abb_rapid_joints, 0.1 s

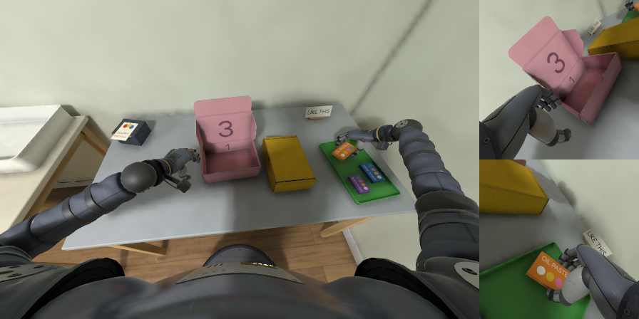R joints 40 48 -22 48 83 -69 -65, 591 -496 804, 0 0 -100, 77 64 0, 51, tips 16 13 124, 21 79 125, 4 79 125, -13 78 121, -27 75 109. L joints 16 57 -40 137 21 -63 45, 435 174 887, 20 -7 -98, -92 33 -21, 52, tips 15 -13 125, 21 -81 125, 4 -81 125, -12 -81 122, -28 -83 109. Torso joints 691. Base. Head 0 55. Camera 123 -1 1391, 57 0 -82, 0 -100 0
T_ROB_R: MoveAbsJ [40.3,47.8,-22.0,47.9,83.1,-68.8,-64.9], vmax, fine, tool0;
T_ROB_R: g_MoveTo 51.2;
T_ROB_R: Set_thumb [15.6,12.9,124.4];
T_ROB_R: Set_index [20.7,79.2,125.3];
T_ROB_R: Set_middle [4.0,78.9,125.1];
T_ROB_R: Set_ring [-12.8,78.3,121.5];
T_ROB_R: Set_little [-27.5,75.1,109.4];
T_ROB_L: MoveAbsJ [15.9,57.1,-39.5,137.2,21.2,-63.1,45.1], vmax, fine, tool0;
T_ROB_L: g_MoveTo 52.5;
T_ROB_L: Set_thumb [14.9,-13.3,124.5];
T_ROB_L: Set_index [20.8,-80.6,125.3];
T_ROB_L: Set_middle [3.7,-80.9,125.4];
T_ROB_L: Set_ring [-12.4,-80.8,121.6];
T_ROB_L: Set_little [-27.6,-83.0,109.4];
Set_torso [690.8];
Set_base [0.0,0.0,0.0];
Set_head [0.0,55.0];

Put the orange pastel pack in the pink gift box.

T_ROB_R: MoveAbsJ [41.0,49.4,-21.7,51.1,83.0,-70.9,-61.9], vmax, fine, tool0;
T_ROB_R: g_MoveTo 36.2;
T_ROB_R: Set_thumb [15.3,28.5,122.6];
T_ROB_R: Set_index [20.7,70.4,124.5];
T_ROB_R: Set_middle [4.1,73.7,124.3];
T_ROB_R: Set_ring [-12.7,75.5,121.0];
T_ROB_R: Set_little [-27.5,74.8,109.4];
T_ROB_L: MoveAbsJ [16.0,57.0,-39.5,137.1,21.2,-63.1,45.0], vmax, fine, tool0;
T_ROB_L: Set_thumb [14.8,-13.7,124.5];
T_ROB_L: Set_index [21.6,-80.6,125.3];
T_ROB_L: Set_middle [3.7,-81.2,125.8];
T_ROB_L: Set_ring [-12.1,-80.5,121.6];
